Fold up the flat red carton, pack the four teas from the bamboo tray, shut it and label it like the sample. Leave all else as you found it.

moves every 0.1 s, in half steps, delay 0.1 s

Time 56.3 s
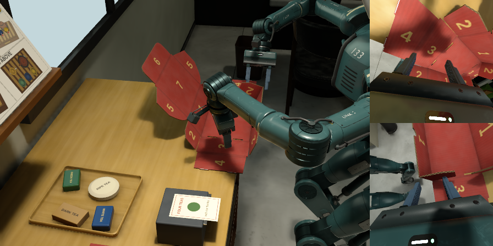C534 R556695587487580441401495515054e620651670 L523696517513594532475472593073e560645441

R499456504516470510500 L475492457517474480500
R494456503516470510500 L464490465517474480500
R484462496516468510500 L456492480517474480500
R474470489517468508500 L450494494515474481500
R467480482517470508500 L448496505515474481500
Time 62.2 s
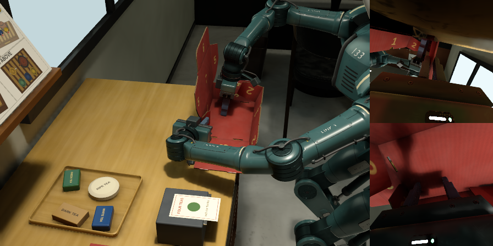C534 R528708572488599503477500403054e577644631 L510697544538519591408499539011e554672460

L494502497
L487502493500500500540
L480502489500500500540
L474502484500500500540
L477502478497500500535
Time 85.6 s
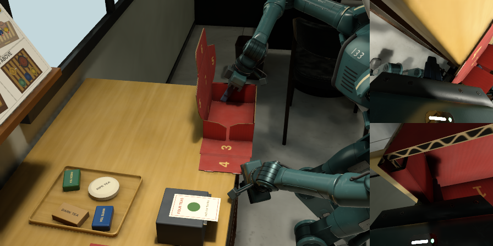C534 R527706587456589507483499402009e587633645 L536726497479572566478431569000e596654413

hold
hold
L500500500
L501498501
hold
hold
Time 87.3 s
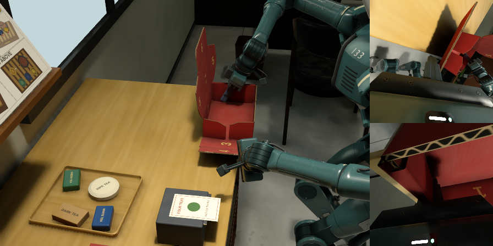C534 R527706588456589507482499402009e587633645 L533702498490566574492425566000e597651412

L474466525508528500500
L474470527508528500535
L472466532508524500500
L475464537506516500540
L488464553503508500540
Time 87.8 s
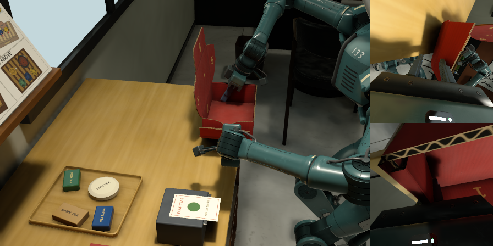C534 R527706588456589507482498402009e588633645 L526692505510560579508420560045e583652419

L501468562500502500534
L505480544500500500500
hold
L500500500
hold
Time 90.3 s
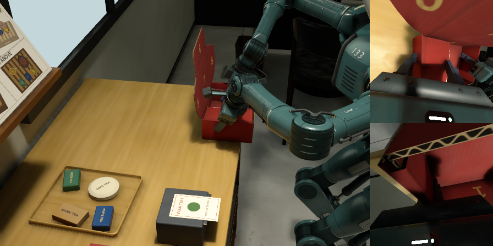C534 R527706588456589507482499402009e587633645 L522694538474584547531461587071e560639441

L494512503473488510492
L494512500473488510500
L494512500475488512489
L491514497475488512500
L493514499479490510492
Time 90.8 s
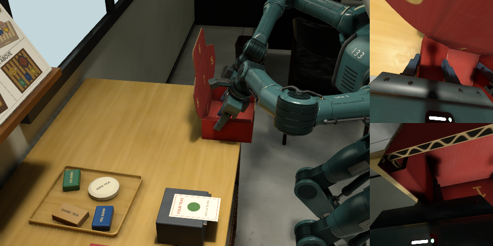C534 R527706588456589508481499402009e587633645 L520697537460590519521489597051e554633454

L494524497487494505500
L497534500
L500532500
hold
hold
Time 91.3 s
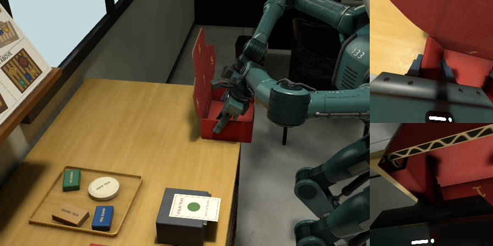C534 R527706588456589508481499402009e587633645 L519701536454589507517501599043e552633460

hold
L496510493499502499490
L493512485499502499490
L493510482500500500473
L494508483500500500466
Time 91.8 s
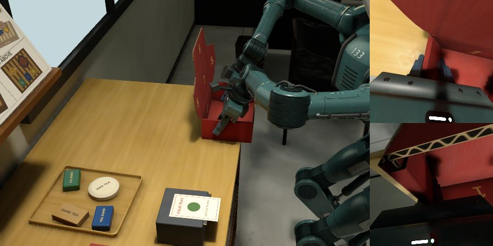C534 R527706588456589508482499402009e587633645 L519703535455589508518501598034e552634458

L495508487
L497510489
L497512492
L498514493494500497491
L498514496
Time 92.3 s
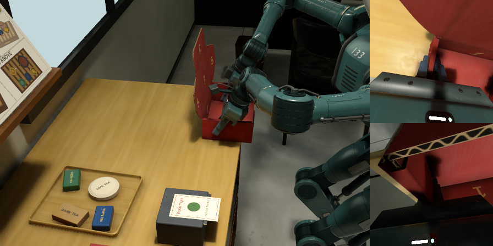C534 R527706588456589508482499402009e587633645 L518703533454588510518498598016e553634455

L499514499496500499500
L500522500
L500532500497500497497
L500538500497500497506
L500542500
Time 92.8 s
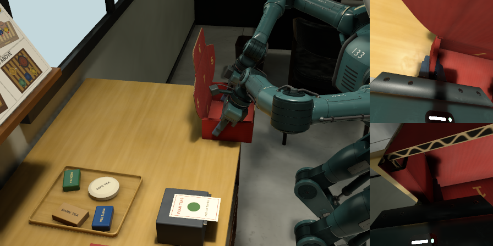C534 R527706588456589508482499402009e587633645 L518704532454588509518500598011e553635456

L501546501e493514510
L501536501
L500534500
hold
L499522501
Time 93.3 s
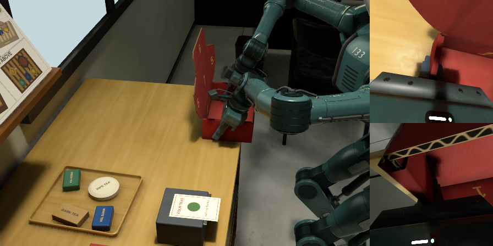C534 R527706588456589508482499402009e587633645 L518707532455589508518500598010e552636457

L499516501
L499514501
hold
hold
B502502500
B507507500
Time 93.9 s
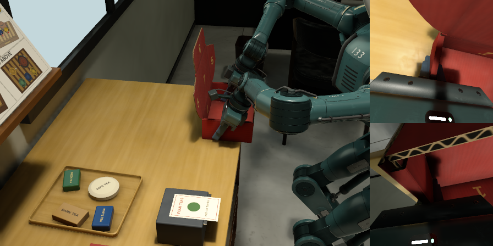C534 R527706588456589508482499402009e587633645 L518707532455589508518500598009e552636457

B514513500
B522520500
B528526500
B533531500
B535533500
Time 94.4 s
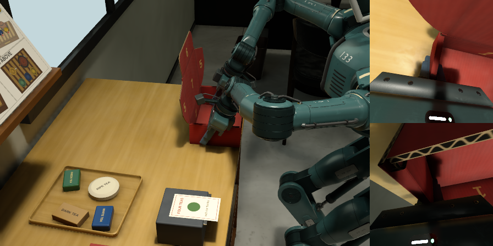C534 R515706581456589508482500402009e577632639 L506707525455589508518500598009e542636451

B536533500
B534532500
B531530500
B527525500
B521519500
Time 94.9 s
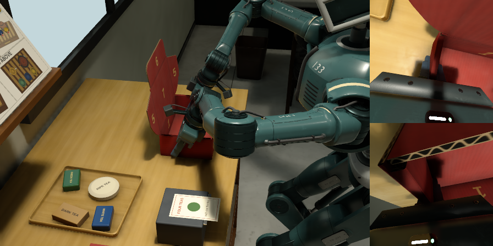C534 R494706567456589508482500402009e555632625 L484707512455589508518500598009e520636437

B514513500
hold
hold
hold
hold
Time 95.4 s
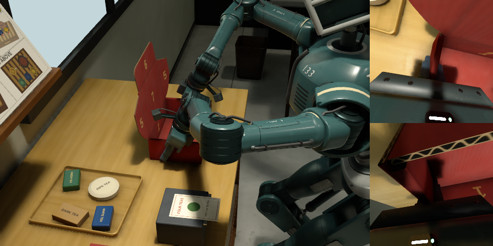C534 R488706564456589508482499402009e548632621 L478707508456589508518500598009e513636432

hold
R499502501500500500500 L499502501500500500500
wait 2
R500502500 L500502500
hold
L500500500500500500500
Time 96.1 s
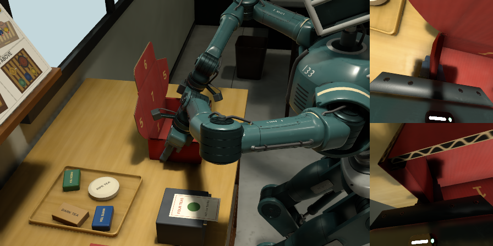C534 R487706564456590508481499402009e548632621 L478707508456589508518500598009e513636432

hold
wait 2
R497502500 L499500501500500500516
L500498500
L510480498500500503500
L521464495
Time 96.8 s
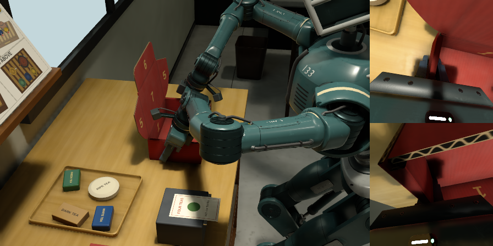C534 R487706564457590507482499402009e548632621 L478707508457590508518500598024e513636432

R499502501 L524454495
L524448495500500500534
L531432497
L535418495500498497500
L527424498504488493500
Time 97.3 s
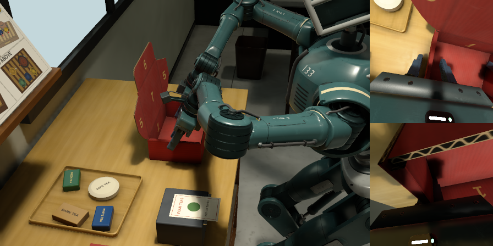C534 R487706564457590507482499402009e548632621 L485693507455589508518500598043e516629429

R500502503 L517438500510480487500
R506502506 L510448501511474483500e510474501
R514502508500502500500 L509450503511472483500
R519502510 L506450506511472483500
R519502510500502500500 L504450504512472481500
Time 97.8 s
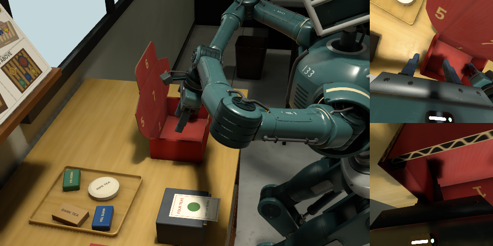C534 R489706565457590508481499402009e549633622 L490674507466594508496491599059e519621428

R517502511500502500500 L502452504512470481500
R517502511500502500500 L502452504512470481500
R511502505 L500450506512472481500
L500450506512472481500
L500450506511472483500
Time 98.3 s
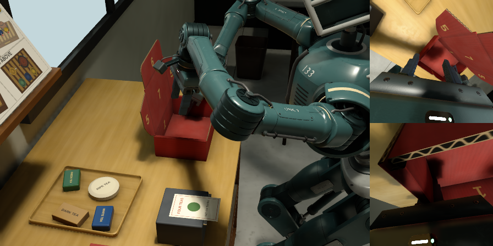C534 R493706567457590509479499402009e551632624 L490661508480597511467483593059e520618429

L502450504511472483500
L502450504512472481500e506482508
L497452506512472481500e506482508
L493452507512472481500
L490454510511472483500
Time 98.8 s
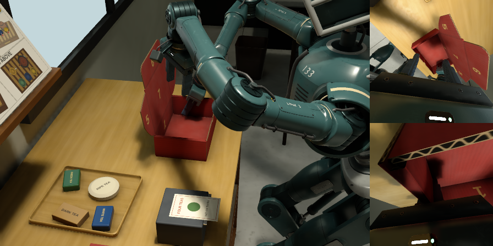C534 R493706567457590509479499402009e551632624 L490647510494598518440481578059e521613432

L483458515511470483500
L476462519512470481500
L469468520512472481500
L464476523511472483500
L460484525511472483500
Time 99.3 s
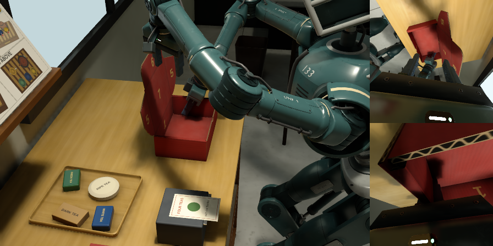C534 R493706567457590509479499402009e551632624 L484636514504596529419487556059e520611438

L458490524511472483500
L458492524512470481500
L457494525514470483500
L457496525512472484500
L458496524510474484500
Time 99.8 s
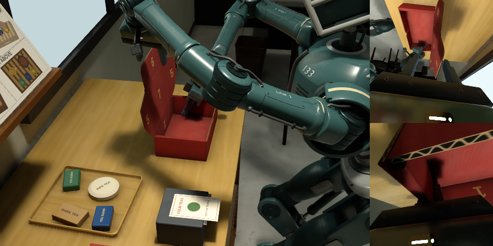C534 R493706567457590509479499402009e551632624 L472633521511590541405497531059e516613448

L475498515507484490500
L492500506503494497500
L499500499
hold
L500502500
R500504500 L500516508
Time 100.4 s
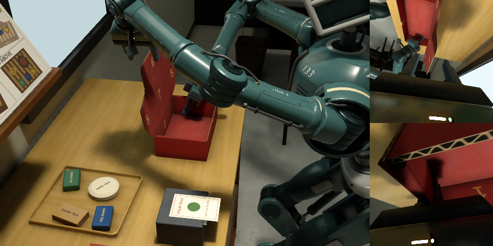C534 R493706567457590509479499402009e551632624 L468633524512588546402502521059e515614454

R500506500 L500532517500500500460
L502540521500500500460
L503540520500500500460e497508494
L502540521500500500467
L502536518
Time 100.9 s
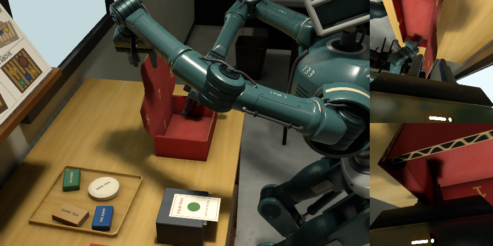C534 R493706567457590509479499402009e551632624 L469641528512588546402502521038e514616453

L500524511
hold
hold
L500500500500500500486
hold
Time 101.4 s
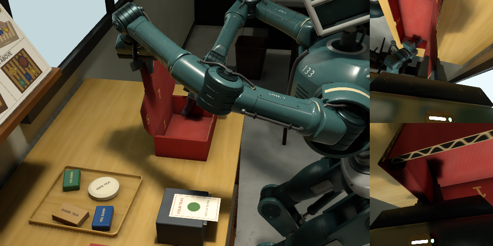C534 R493706567457590509479499402009e551632624 L469646530512588546402502521014e513618453

hold
hold
L496500502500500503500
L475506506502500513500
L455514509505500524500
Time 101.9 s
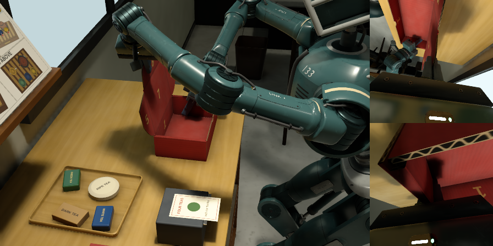C534 R493706567457590509479499402009e551632624 L468646530511588546402501521002e513618453

L449520510506500531500
L456524508508500538500
L461530507508500541500
L463534506507498539500
L465538505508498538500
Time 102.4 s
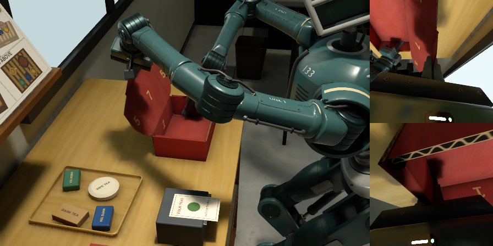C534 R493706567457590509479499402009e551632624 L457651533484584552407470520002e513620448

L468542505507500539500
L469546503505500538500
L472548503505498538500
L473550502505498538500
L476550502506498537500
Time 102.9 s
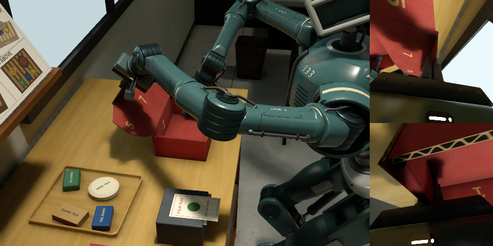C534 R493706567457590509479499402009e551632624 L450662535456569558423438516002e513625439

L479552502505498535500
L483552500505498535500
L486554500504498534500e491558486
R501506501 L487552499504498534500e490588485
L501510496503498525500
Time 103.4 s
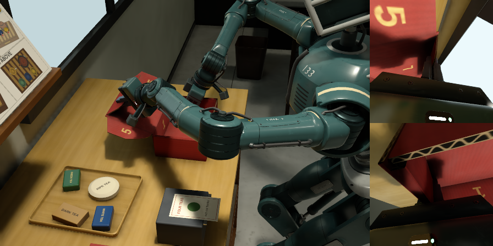C534 R493706567457590509479499402009e551632624 L446676535437547562447416511002e512634434

L517452494500498514500
L535420492499500507500
L546418489500500506500
L556428487500498506500
L563434486500498506500e521468473
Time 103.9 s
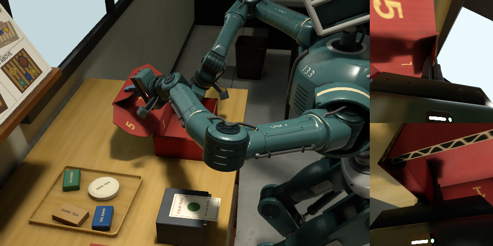C534 R493706567457590509479499402009e551632624 L455662534433539563456411509002e515636428

L572444483500498506500e523470470
L579454481502500507500e525478468
L584466481502500507500
L587478481502500507500
L563486486
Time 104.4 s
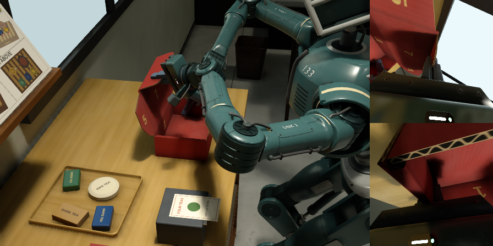C534 R493706567457590508479499402009e551632624 L474652529431536563460409508002e521630420

L525494494500500503500
L504496498
L500496500
L500496500499500501520
hold
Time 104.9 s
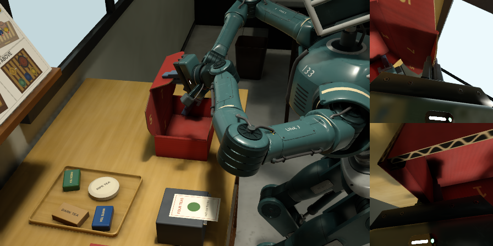C534 R493706567456590508480499402009e551632625 L482650528431535563461408508002e522630418

hold
hold
L500502500
L504498482500500494500
L509494456498500487500
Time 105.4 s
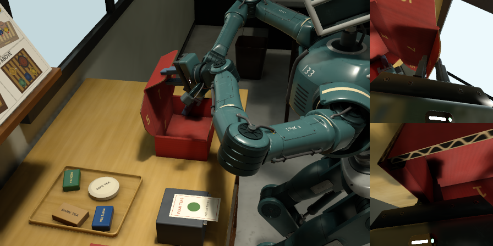C534 R493706567457590508480499402009e551632624 L482650527430535563461408509022e522630418

L511492439497500483500
L511492436495502482540e551496447
L503494433491504486540e554498446
R499506501 L489498428486508492540
R487506505501502501500 L480506428477514495540
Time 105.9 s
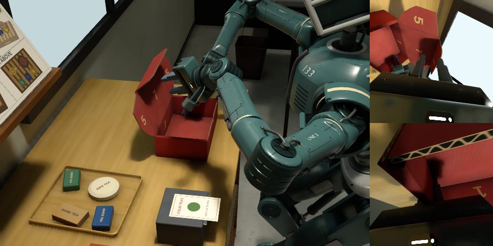C534 R493706567457590508480499402009e551632624 L484648510437547562450415514035e534629405

R470506508 L477510434473518496540
R456506511 L472514443472520495540
R456506511 L468520450469520495540
R456506511500502503500 L464526454469520495500
R456506511500502503517 L459530458469522495500
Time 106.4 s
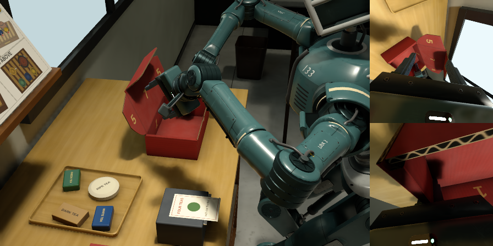C534 R485706569457590509479499402009e549633623 L476651494449565557451424543080e541632398

R466506509 L454532464470520496500
L451534470470520496500
R503490500 L450536471469520495500e470486529
R516468498 L450536471469520495500e468484533
R523450494 L453534471470520496500
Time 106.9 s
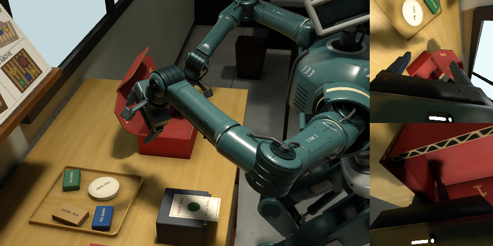C534 R481705570457590509478499402026e548634622 L463660485463581545460442571098e534631404

R525446494500502500516 L454536473470520496500
R528438497499504499500 L451536473470518496500
R531430499496506499500e526460511 L451536473470518496500
R526438502489516495500 L453534471470520496500
R516458504483524492500 L453534471470520496500
